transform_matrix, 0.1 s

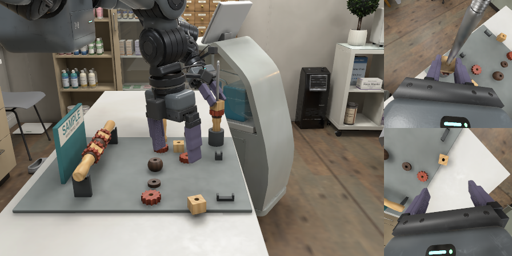R 358 -387 185, 9 0 -100, 71 -70 7, 94. L 475 35 162, 48 -56 -68, -76 -65 0, 33. Camera 384 -1022 476, 1 93 -36, 100 -1 0
right matrix: 0.698 0.710 0.094 0.358 0.713 -0.701 0.001 -0.387 0.066 0.066 -0.996 0.185; gripper: 0.094
left matrix: 0.438 -0.763 0.476 0.475 -0.516 -0.647 -0.562 0.035 0.736 0.001 -0.677 0.162; gripper: 0.033

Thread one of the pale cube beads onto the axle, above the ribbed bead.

right matrix: 0.698 0.710 0.093 0.358 0.713 -0.701 0.001 -0.386 0.066 0.066 -0.996 0.185
left matrix: 0.438 -0.763 0.476 0.475 -0.516 -0.647 -0.562 0.035 0.736 0.000 -0.677 0.162; gripper: 0.048
